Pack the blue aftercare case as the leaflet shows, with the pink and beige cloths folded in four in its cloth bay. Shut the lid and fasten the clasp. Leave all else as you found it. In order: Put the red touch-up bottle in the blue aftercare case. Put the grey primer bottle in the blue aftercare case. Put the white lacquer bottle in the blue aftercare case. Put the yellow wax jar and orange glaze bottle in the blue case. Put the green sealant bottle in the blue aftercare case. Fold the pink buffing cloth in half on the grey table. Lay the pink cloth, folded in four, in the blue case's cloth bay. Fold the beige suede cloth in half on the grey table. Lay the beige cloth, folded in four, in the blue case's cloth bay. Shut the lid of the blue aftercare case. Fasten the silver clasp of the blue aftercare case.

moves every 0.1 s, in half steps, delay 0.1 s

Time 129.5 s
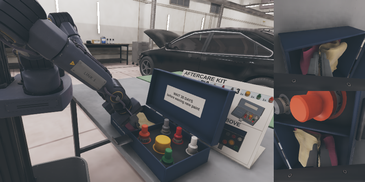C518 R509588404538582543428556458004e441488341 L499588420556582513571444543004e420486446

R499498502500500500514 L497496500500500500514
hold
hold
R497498500 L496498502
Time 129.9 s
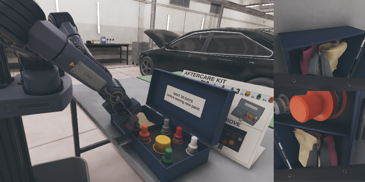C518 R509588404538582543428555458017e441489341 L499588420556582513572445542015e420486446

R492492497 L493492499
R488484493 L485484496
R478474485 L475474493
R473464479 L466464491
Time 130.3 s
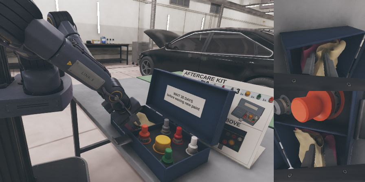C518 R507586402538582543428556458018e436487339 L497586420556582513572445542018e417483445

R472450478 L463450489
R474438482500500500540 L467438489501500498540
R482418488500500500540 L477418494500500500540
R489406494500500500540 L487406497500500500540
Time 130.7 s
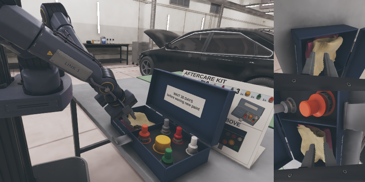C518 R502574397538582543428555458018e423480338 L491574417556582513571444542018e411472447

R496420499500500500540 L494420501500500500540
R497444500500500500540 L497444500500500500540
R499472502501500498529 L499472502500500500531
hold
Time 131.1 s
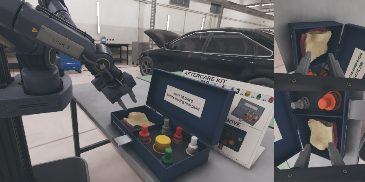C518 R501559397538582543428555458053e417475340 L490559417556582513571444542051e409465452

hold
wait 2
L497498500
hold
hold
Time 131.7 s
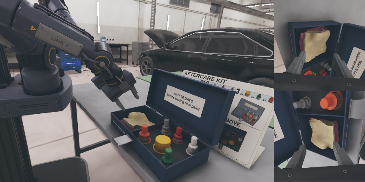C518 R501559397538582543429556458060e417475340 L490559417556582513571444542060e409465452

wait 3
R498498503
hold
R499498502
hold
hold
B500499499
B500495489
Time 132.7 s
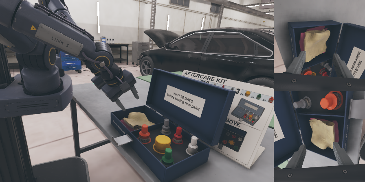C518 R501559397538582543429556458060e417475340 L490559417556582513571444542060e409465452

B500489473
B500484461
B500483460
B500488472
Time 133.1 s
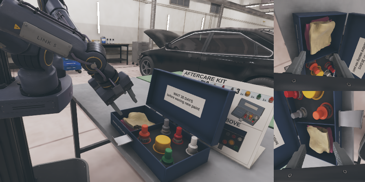C518 R498559381542582540425556464060e407475331 L488559402557582508575444536060e411465443

hold
hold
hold
hold
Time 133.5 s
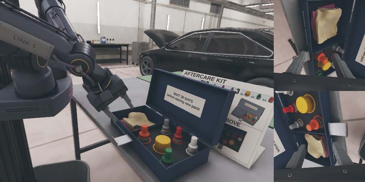C518 R496559376543582538424556467060e405475329 L487559397557582506576444533060e411465441

hold
hold
hold
R508492506499500502520 L496500518494496501490
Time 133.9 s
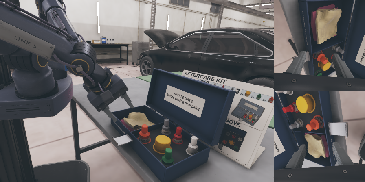C518 R496559375543582538424556467060e405475329 L487559397557582506576444533060e411465441

R520484511496500502500 L497500536489492504500
R539472518495498503500 L497502564481488508500
R555462524493498505500 L496504589471482510500
R569452529489498507500 L494504607463476514500
